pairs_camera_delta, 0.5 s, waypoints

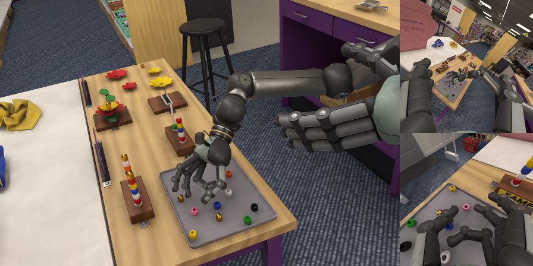R -6 149 928, -38 89 -24, -84 -22 50, 29, tips 0 -24 145, 23 49 147, 0 22 147, -23 -22 98. L 161 -56 494, -61 -22 76, 60 -75 27, 126, tips 0 76 145, 23 -74 147, 0 -74 147, -23 -74 147. Base. Camera 668, -12 -84 -53

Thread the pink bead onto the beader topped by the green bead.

R: position x=-1 y=+3 z=-4 rotation rx=-0.1 ry=-0.1 rz=+0.0 grip=-1 thumb thumb_x=+0 thumb_y=+0 thumb_z=-1 index index_x=+0 index_y=+0 index_z=+0 middle middle_x=+0 middle_y=+0 middle_z=+0 ring ring_x=+0 ring_y=+0 ring_z=+0 | L: position x=+0 y=+0 z=+0 rotation rx=-0.1 ry=+0.0 rz=+0.1 | base forward=+0 left=+0 turn_left=+0.0
